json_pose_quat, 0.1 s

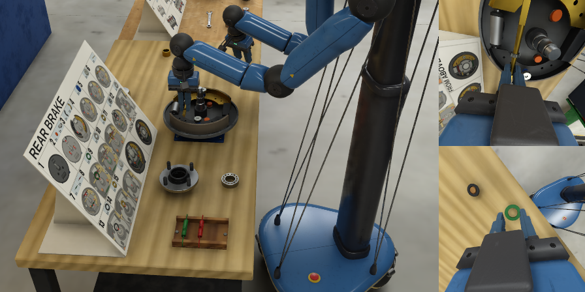R 257 -408 952, -24 -24 -94, -71 71 0, 34. L 526 -79 992, 0 0 -100, -97 26 0, 9. Base. Camera 677 1421 2038, -13 -77 -63, -98 18 -1
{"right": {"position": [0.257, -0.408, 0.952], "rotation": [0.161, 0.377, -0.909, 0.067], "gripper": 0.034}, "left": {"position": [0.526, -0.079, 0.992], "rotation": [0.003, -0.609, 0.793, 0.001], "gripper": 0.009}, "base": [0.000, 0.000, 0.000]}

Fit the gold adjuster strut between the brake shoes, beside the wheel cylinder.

{"right": {"position": [0.257, -0.407, 0.952]}, "left": {"position": [0.520, -0.103, 0.978], "rotation": [0.001, -0.609, 0.793, -0.003], "gripper": 0.000}}
